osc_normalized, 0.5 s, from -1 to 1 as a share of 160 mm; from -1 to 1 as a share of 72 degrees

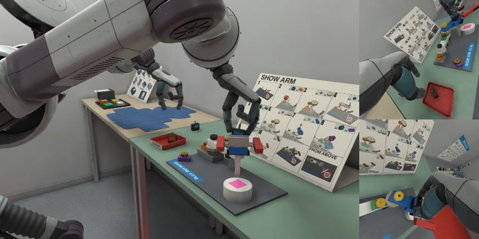R 725 -166 183, -19 -11 -98, 82 -57 -9, 21, tips 21 29 153, 23 85 155, 9 56 80. L 607 250 171, 4 -1 -100, -91 41 -4, 25, tips 21 -26 153, 22 -90 154, 9 -55 93. Base. Camera 332 -915 458, 25 93 -28, 96 -26 -2

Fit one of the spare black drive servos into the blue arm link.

[-0.001, -0.002, -0.033, -0.018, 0.011, 0.024, 0.92, 0.011, 0.091, -0.025, 0.013, -0.083, -0.030, 0.000, 0.000, 0.000, 0.000, 0.000, 0.000, 0.000, 0.000, 0.000, 0.57, 0.000, 0.000, 0.000, 0.000, 0.000, 0.000, 0.000, 0.000, 0.000, 0.000, 0.000, 0.000]
